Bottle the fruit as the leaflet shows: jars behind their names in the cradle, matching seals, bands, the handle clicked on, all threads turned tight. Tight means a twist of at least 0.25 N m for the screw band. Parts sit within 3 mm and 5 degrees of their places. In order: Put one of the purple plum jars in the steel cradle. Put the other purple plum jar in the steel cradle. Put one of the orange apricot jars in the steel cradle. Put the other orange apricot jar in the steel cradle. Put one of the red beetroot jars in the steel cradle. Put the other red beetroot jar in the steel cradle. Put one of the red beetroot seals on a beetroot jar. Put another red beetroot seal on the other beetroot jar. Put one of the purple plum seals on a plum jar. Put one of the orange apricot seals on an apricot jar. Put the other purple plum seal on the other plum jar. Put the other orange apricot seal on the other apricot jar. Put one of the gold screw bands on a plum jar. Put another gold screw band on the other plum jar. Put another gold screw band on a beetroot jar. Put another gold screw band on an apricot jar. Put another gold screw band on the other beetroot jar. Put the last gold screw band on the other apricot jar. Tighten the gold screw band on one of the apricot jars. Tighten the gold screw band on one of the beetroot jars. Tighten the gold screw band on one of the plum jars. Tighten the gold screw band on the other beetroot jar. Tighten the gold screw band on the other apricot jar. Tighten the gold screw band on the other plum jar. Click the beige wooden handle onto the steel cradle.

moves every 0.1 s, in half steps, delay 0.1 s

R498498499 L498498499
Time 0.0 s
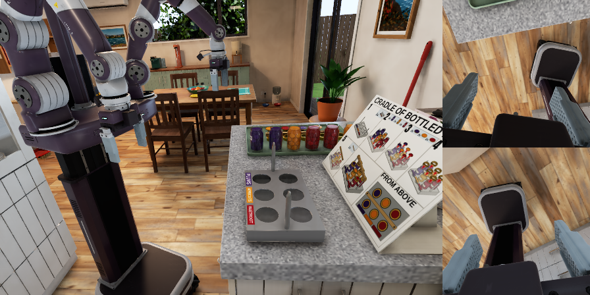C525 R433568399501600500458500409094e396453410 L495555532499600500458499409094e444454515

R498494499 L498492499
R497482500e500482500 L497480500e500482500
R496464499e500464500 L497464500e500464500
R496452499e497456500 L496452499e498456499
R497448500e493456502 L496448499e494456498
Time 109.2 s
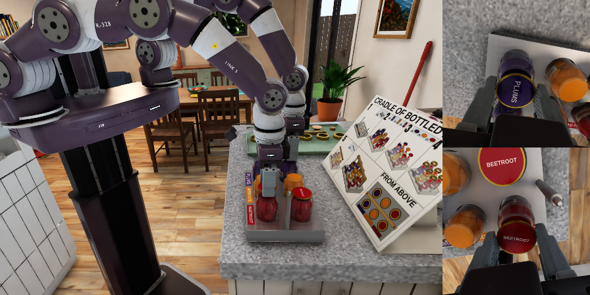C525 R526586373500600500494500400049e470486375 L549587415499600500494500400049e509473431

R496512499 L494514501
R496506499 L497508500
hold
hold
R497502500500500500511 L497500500500502500511
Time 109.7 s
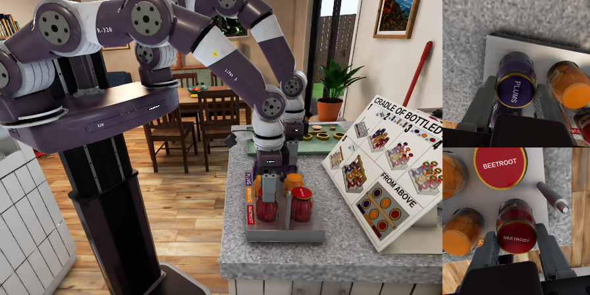C525 R526589373501600500494500400049e471489375 L549590415500600500494500400049e510476431

R497500500500502500500
hold
L498496499
hold
R496496499 L496494499
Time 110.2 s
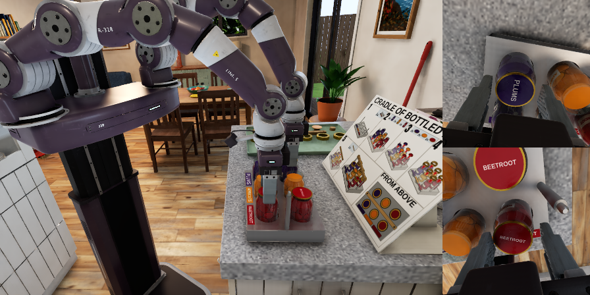C525 R527589373501600500493500400060e471489375 L549590415500600500493500400060e510477431

R496478499 L497480500
R496458499500500500508 L498462503500496500503
R496442499500498500500 L496442512500490500500
R496438499 L497432528500484500500
R494460501 L500452560500482500500
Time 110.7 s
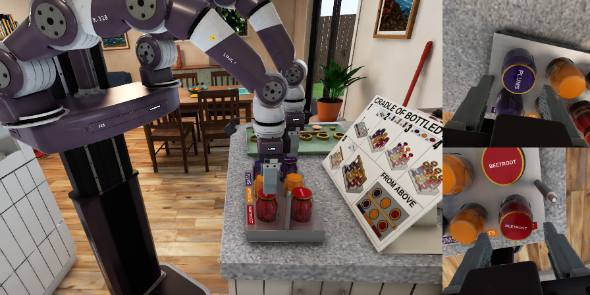C525 R526580372501600500494500400068e469483375 L549581417500600500498500400063e508470432

R497486500 L504480592500482500500
L506496606500480500500
L506498612502480501500
L505498611502480501500
L504498612502480501500
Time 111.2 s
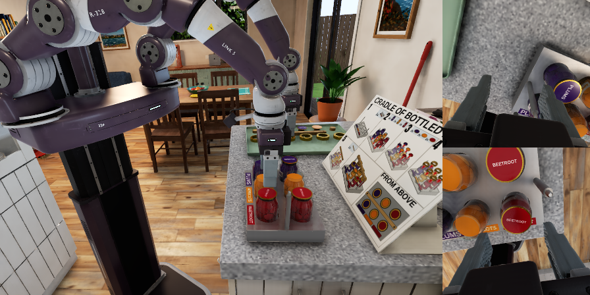C525 R526577373501600500494500400068e468480375 L551576443500600499516499401063e508464447

L501498613503480500500
L502498611503480500500
L504500612501480498500
L506500612501480498500
L504498612502480501500
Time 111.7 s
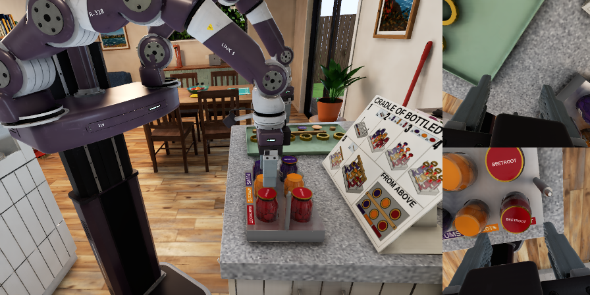C525 R526576373501600500494500400068e468480375 L553577474501600499535499406063e508465465

L504498612503480500500
L505500611503480500500
L504498612503480500500
L504498612503480500500
L504498612503480500500
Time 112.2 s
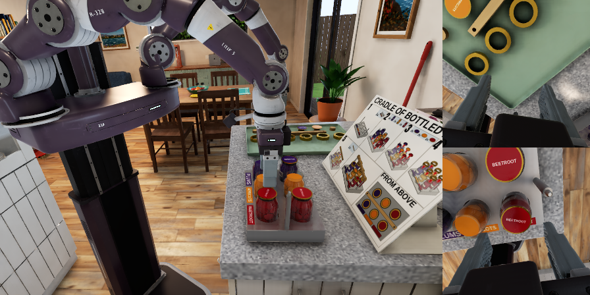C525 R526576373501600500494500400068e468480375 L555577504500600499552499415063e508470482

L503500610501480498500
L505500611500480500500
L502504604502480501500
L500514590503480500500
L500538557503480500500
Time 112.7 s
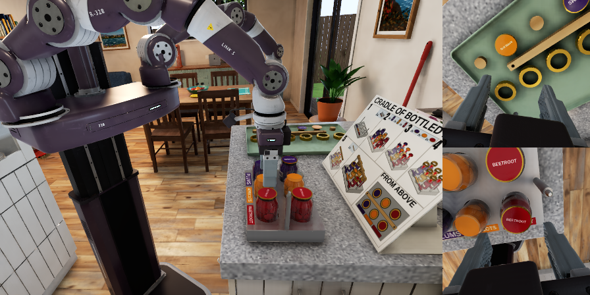C525 R526576373501600500494500400068e468480375 L557577533500600499567499426063e508483498

L499560524501480498500
L500570507501480498500
L497574500503480500500
L497578498503480500500
L498574499501480498500
